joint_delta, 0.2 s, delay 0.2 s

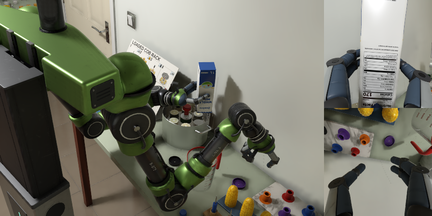R joints 22 15 126 -25 -101 -128, 524 -421 1065, 34 6 -94, -17 98 0, 58, tips 0 -38 146, 12 36 147, -12 37 146. L joints -9 19 79 103 -77 -13, 672 -52 1130, 65 -66 38, -69 -72 -7, 62, tips 0 43 145, 12 -36 146, -12 -36 146. Torso joints 645. Base. Camera -380 -765 1902, 61 55 -57, 69 -72 3

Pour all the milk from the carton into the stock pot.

R500500500500500500501t500500500i500500500m500501500 L500500500500500500485t500485498i500510499m500511498 B500500500
